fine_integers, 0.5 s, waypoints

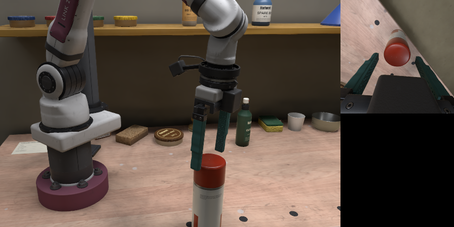R 338 73 179, -7 0 -100, 0 -100 0, 80. Camera 589 -391 448, -56 76 -34, 80 60 1
33768,7282,17917,-31393,-33,1087,7982

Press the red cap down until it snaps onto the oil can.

33780,7267,18593,-31394,-41,1059,2610
